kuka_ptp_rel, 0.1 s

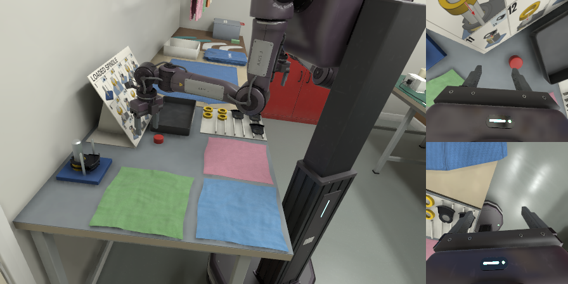R joints 14 -9 17 87 -57 -105 41, 494 -213 148, 0 0 -100, 0 -100 0, 110. L joints -4 -3 44 97 18 -92 -36, 306 489 83, 0 0 -100, 44 -90 0, 68. Torso joints 900. Base. Camera -538 678 606, 73 -41 -55, -42 -90 12

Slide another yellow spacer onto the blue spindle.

L: PTP_REL {A1 -0.67, A2 0.15, A3 -4.04, A4 0.26, A5 -0.23, A6 0.21, A7 1.13}
